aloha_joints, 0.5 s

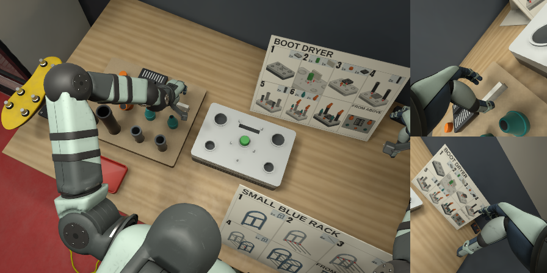R joints 162 16 -11 89 -8 -36 -25, 563 -318 374, 0 0 -100, 98 22 0, 81, tips 13 -10 103, 18 89 104, 3 90 105, -11 90 102. L joints 128 31 17 111 21 20 -20, 536 262 90, 1 0 -100, -100 -7 -1, 52, tips 12 -7 104, 20 -72 106, 6 -71 105, -8 -34 55. Torso joints 713. Base. Camera 106 -39 1124, 32 15 -94, 44 -90 1
[2.240, 0.542, 0.305, 1.934, 0.368, 0.354, -0.355, 0.64, 0.012, -0.007, 0.104, 0.020, -0.072, 0.106, 0.006, -0.071, 0.105, -0.008, -0.034, 0.055, 2.822, 0.282, -0.184, 1.557, -0.145, -0.636, -0.428, 1.00, 0.013, -0.010, 0.103, 0.018, 0.089, 0.104, 0.003, 0.090, 0.105, -0.011, 0.090, 0.102, 0.713, 0.000, 0.000, 0.000]

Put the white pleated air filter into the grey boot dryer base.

[2.120, 0.522, 0.306, 1.880, 0.316, 0.412, -0.359, 0.39, 0.012, -0.018, 0.105, 0.020, -0.061, 0.106, 0.006, -0.060, 0.105, -0.008, -0.034, 0.055, 2.823, 0.282, -0.185, 1.558, -0.145, -0.635, -0.428, 1.00, 0.013, -0.010, 0.103, 0.018, 0.089, 0.104, 0.003, 0.090, 0.105, -0.011, 0.090, 0.102, 0.713, 0.000, 0.000, 0.000]
